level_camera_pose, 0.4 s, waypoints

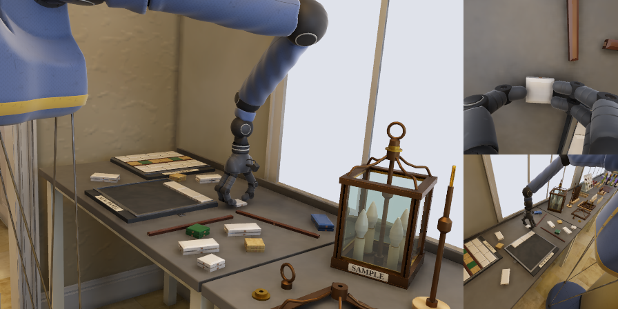R 51 541 1653, 0 100 0, -75 0 -66, 42, tips 0 -35 159, 15 29 160, -15 29 160. Base. Camera 553, 1 22 98, 100 -6 0
R513635663500600500425500434042t500500500i500500500m500500500 B500500500

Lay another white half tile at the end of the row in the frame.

R510628665500600500425501434027t500506498i500494498m500495498
